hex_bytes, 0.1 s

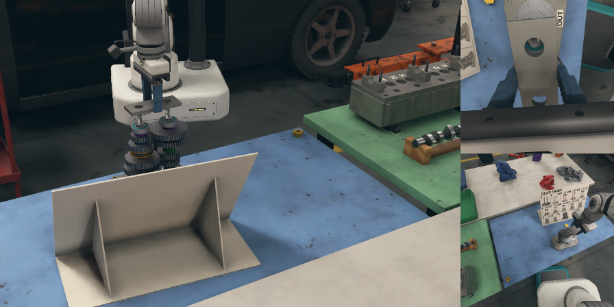R -179 647 1428, 0 100 -1, -51 0 86, 49. Base. Camera 902, 1 48 88, 100 -2 0

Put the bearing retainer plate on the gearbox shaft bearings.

7F87F5833800800800B4C800800800
